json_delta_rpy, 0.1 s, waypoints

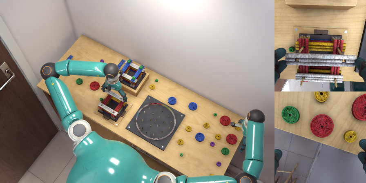R 550 -421 85, 1 0 -100, 92 40 1, 126, tips 0 -74 145, 12 72 146, -12 73 146. L 389 249 119, -1 0 -100, 0 -100 0, 115, tips 0 67 146, 12 -65 147, -12 -65 147. Base. Camera -199 -310 1612, 39 27 -88, 54 -84 -2

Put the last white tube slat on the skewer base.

{"right": {"position": {"x": -0.2, "y": 0.1, "z": -0.2}, "thumb": {"thumb_x": 0.0, "thumb_y": -0.8, "thumb_z": -0.9}, "index": {"index_x": 0.0, "index_y": -0.1, "index_z": 0.1}, "middle": {"middle_x": 0.0, "middle_y": 0.6, "middle_z": 0.0}}, "left": {"position": {"x": 5.6, "y": 0.9, "z": -1.2}, "rotation": {"roll": 0.0, "pitch": 0.0, "yaw": 0.3}, "grip": 0.80, "thumb": {"thumb_x": 0.0, "thumb_y": -8.4, "thumb_z": 2.0}, "index": {"index_x": 0.0, "index_y": 7.3, "index_z": 1.5}, "middle": {"middle_x": 0.0, "middle_y": 5.8, "middle_z": 1.2}}, "base": {"forward": 0.0, "left": -0.6, "turn_left": 0.0}}
